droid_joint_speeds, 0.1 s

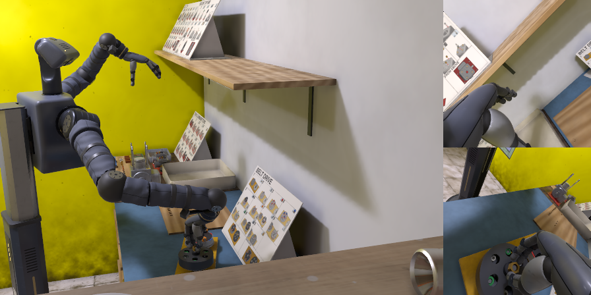R joints -20 67 15 74 105 -93 -113, 307 -554 881, 0 0 -100, 1 100 0, 20, tips 15 29 124, 23 63 125, 6 63 125, -10 40 66, -21 39 60. L joints 110 37 -60 113 80 -92 48, 469 70 1373, 25 -5 -97, -85 46 -25, 96, tips 15 12 123, 21 -106 124, 4 -106 125, -13 -107 122, -28 -104 102. Torso joints 769. Camera -461 -1789 1609, 56 79 -26, 81 -58 -1

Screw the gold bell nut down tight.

[-1.18, -0.21, 1.25, 0.38, 0.26, 0.69, 1.17, 0.82, 0.004, -0.011, 0.002, 0.000, 0.022, 0.001, 0.000, 0.000, 0.000, 0.000, 0.000, 0.000, 0.000, 0.000, 0.000, 0.03, 0.00, 0.02, 0.04, 0.02, -0.03, 0.04, 0.00, 0.000, 0.000, 0.000, 0.000, 0.000, 0.000, 0.000, 0.000, 0.000, 0.000, 0.000, 0.000, 0.000, 0.000, 0.000, 0.000]
